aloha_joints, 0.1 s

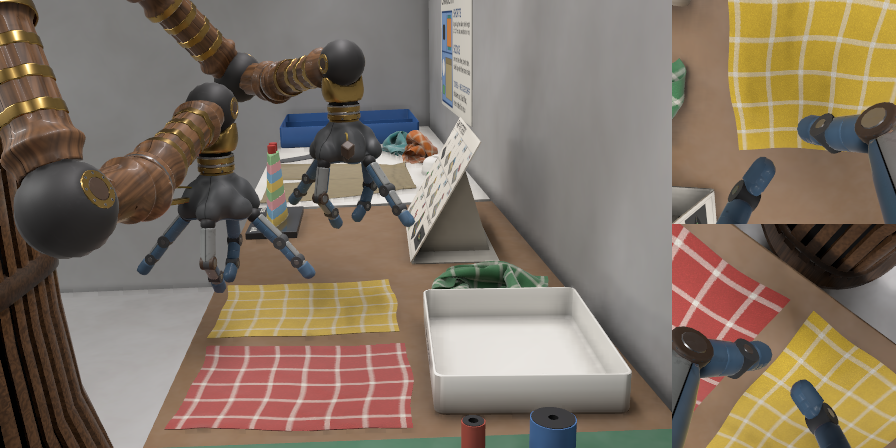R joints 55 35 -123 126 30 -104 -1, 330 -14 115, 0 0 -100, 14 99 0, 30, tips 0 -28 176, 143 0 160, 0 22 175, -143 0 160. L joints 59 48 -101 116 48 -99 107, 533 169 168, 0 0 -100, -65 -76 0, 34, tips 0 29 177, 142 0 161, 0 -25 176, -144 0 160. Torso joints 538. Base. Camera 589 -1220 522, -6 97 -26, 100 5 -4
[1.028, 0.841, -1.766, 2.029, 0.832, -1.736, 1.875, 0.18, 0.000, 0.029, 0.177, 0.142, 0.000, 0.161, 0.000, -0.025, 0.176, -0.144, 0.000, 0.160, 0.961, 0.609, -2.150, 2.207, 0.516, -1.811, -0.016, 0.15, 0.000, -0.028, 0.176, 0.143, 0.000, 0.160, 0.000, 0.022, 0.175, -0.143, 0.000, 0.160, 0.538, 0.000, 0.000, 0.000]

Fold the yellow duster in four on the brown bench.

[1.016, 0.812, -1.749, 1.989, 0.808, -1.733, 1.927, 0.21, 0.000, 0.031, 0.179, 0.146, 0.000, 0.158, 0.000, -0.031, 0.179, -0.146, 0.000, 0.157, 0.905, 0.559, -2.126, 2.168, 0.477, -1.820, 0.011, 0.21, 0.000, -0.031, 0.178, 0.146, 0.000, 0.158, 0.000, 0.031, 0.179, -0.146, 0.000, 0.158, 0.538, 0.000, 0.000, 0.000]
